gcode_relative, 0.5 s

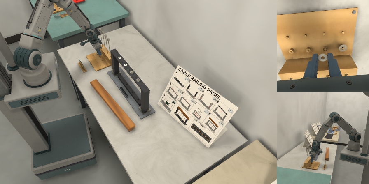R 474 287 64, 17 4 -98, -23 97 0, 20. Base. Camera 350 -1079 1220, 19 60 -77, 95 -31 0

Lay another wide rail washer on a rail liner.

G91 G1 X3.0 Y-92.5 Z97.5 A0.0 B0.0 C0.0 S14.0
